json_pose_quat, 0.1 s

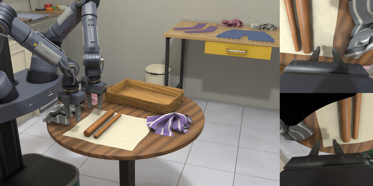R 430 -94 65, -1 0 -100, 100 -4 -1, 43. L 426 77 46, 0 0 -100, -100 -6 0, 42. Camera 1275 -1134 731, -42 82 -39, 89 45 0
{"right": {"position": [0.430, -0.094, 0.065], "rotation": [0.001, -0.722, -0.692, 0.003], "gripper": 0.043}, "left": {"position": [0.426, 0.077, 0.046], "rotation": [0.001, -0.728, 0.686, 0.000], "gripper": 0.042}}

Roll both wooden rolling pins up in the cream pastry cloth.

{"right": {"position": [0.433, -0.088, 0.055], "rotation": [0.002, -0.699, -0.715, -0.002]}, "left": {"position": [0.425, 0.078, 0.039]}}
